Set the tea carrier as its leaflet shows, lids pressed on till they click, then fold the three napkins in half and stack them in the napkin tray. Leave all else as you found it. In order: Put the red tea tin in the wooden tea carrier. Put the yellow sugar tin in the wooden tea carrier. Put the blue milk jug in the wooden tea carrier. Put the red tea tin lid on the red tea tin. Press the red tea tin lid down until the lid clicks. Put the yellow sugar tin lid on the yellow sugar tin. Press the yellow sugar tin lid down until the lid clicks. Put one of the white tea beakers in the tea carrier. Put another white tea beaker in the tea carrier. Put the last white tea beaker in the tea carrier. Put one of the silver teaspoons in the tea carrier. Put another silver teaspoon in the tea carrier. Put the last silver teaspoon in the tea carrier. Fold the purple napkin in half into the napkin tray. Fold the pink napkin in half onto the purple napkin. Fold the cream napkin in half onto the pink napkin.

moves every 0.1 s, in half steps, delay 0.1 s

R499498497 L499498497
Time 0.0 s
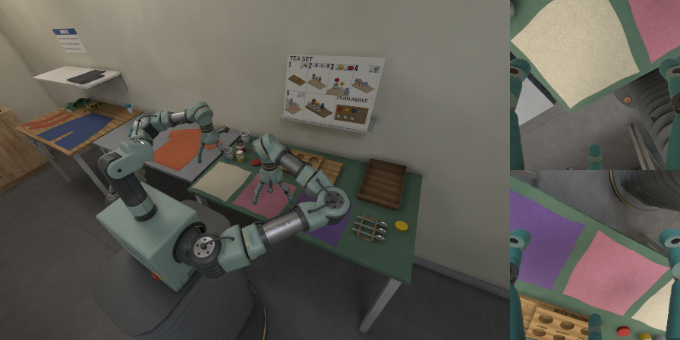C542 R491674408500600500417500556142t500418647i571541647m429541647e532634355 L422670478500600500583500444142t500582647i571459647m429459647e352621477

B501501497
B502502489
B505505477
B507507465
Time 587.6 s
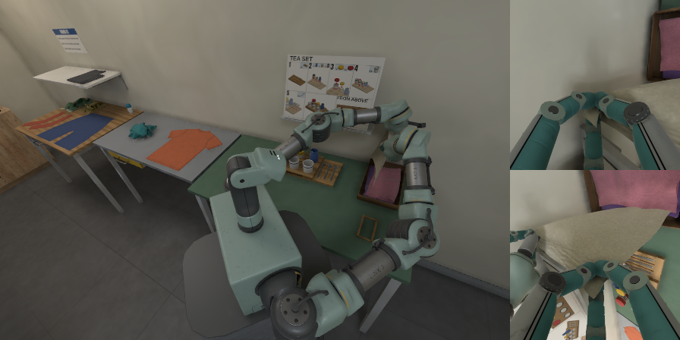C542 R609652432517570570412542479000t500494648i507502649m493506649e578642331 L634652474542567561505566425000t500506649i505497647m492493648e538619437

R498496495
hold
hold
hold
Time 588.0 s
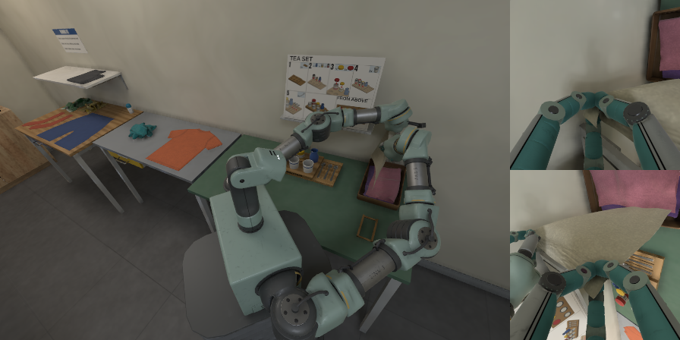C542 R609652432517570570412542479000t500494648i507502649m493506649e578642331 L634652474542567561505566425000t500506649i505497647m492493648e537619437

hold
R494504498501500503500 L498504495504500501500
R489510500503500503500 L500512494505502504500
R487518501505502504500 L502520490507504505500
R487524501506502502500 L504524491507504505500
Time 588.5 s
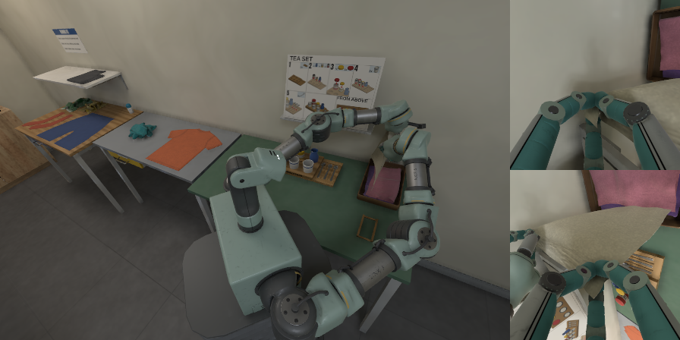C542 R608653432516570570411541479000t500494648i507502649m493506649e578643331 L634653474542566562504567426000t500506649i505497647m492493648e538619437

R492528499 L502528490
R494528498502500501500 L501528492503502503500
R498528495498500499500 L500528494
R500528496496498499500 L500528496502502501500
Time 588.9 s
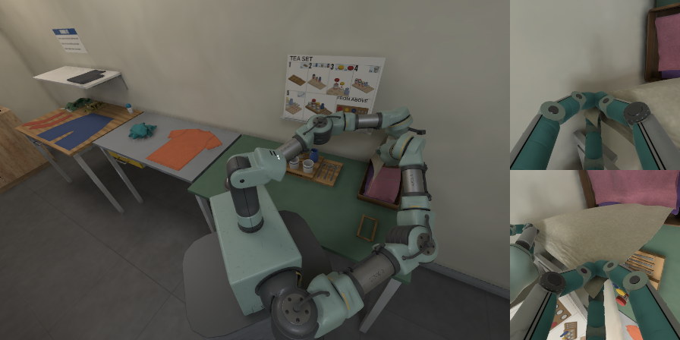C542 R607658433516568571411541481000t500494648i507502649m493506649e578648330 L635658473541566563501569428000t500506649i505497647m492493648e539622437

R502526494494498498500 L501528496
R505526493493498497500 L502528494499502497500
R507524492491498494500 L506524491495500496500
R510522491490500492500 L508522490494498493500
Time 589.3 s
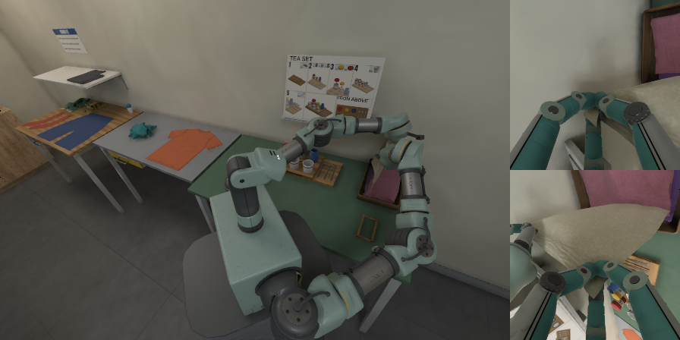C542 R608663432516570570411541479000t500494648i507502649m493506649e578650330 L636663472542565563500569428000t500506649i505497647m492493648e540624437

R514520491489500489500 L510520491493496491500
R515518489489500489500 L512520492492496488500
R518518488489498489500 L512518492491496486500
R518518488489498489500 L512520492489498485500
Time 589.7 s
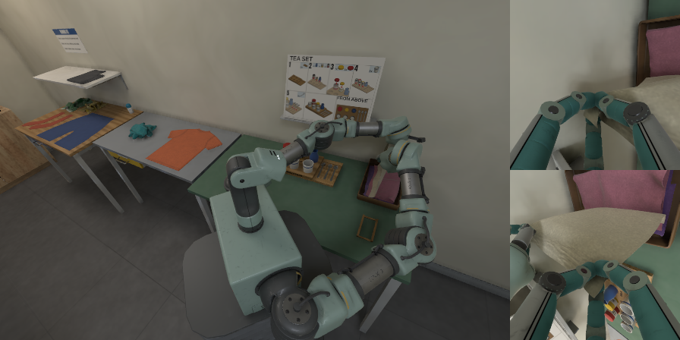C542 R610667431519573565414544476000t500494648i507502649m493506649e578650330 L638667471544566561505566425000t500506649i505497647m492493648e541628436

R518518488490498492500 L512520492489498485500
R515518489491500494500 L512520492491498484500
R515520489491500494500 L513518490489496483500
R516520487491500494500 L511520489490496481500
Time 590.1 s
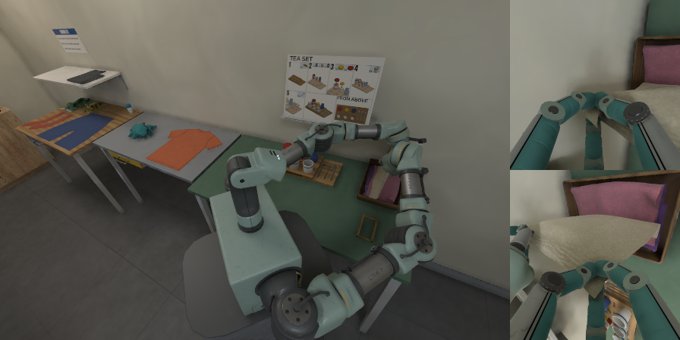C542 R614671430522576561416547472000t500494648i507502649m493506649e578649331 L641671470549566557512560421000t500506649i505497647m492493648e541631437

R518518488493500495500 L511518489490496481500
R518518488493500497500 L510520491488498480500
R518518488493500497500 L512520492489498479500
R515518489493498497500 L512520492489496479500
